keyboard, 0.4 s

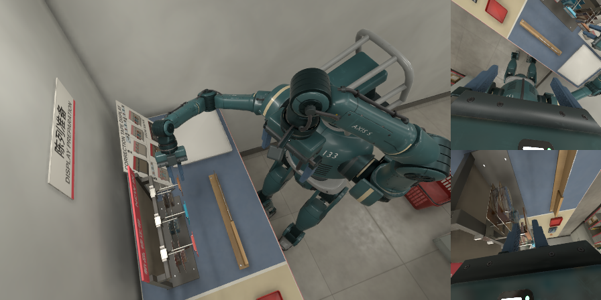R -196 839 420, 16 82 -55, 95 3 32, 26. L 133 483 290, 0 100 0, -64 0 77, 110. Base. Camera 1106, -1 84 55, 100 1 0

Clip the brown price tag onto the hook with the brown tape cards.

R> d8 r21 w3
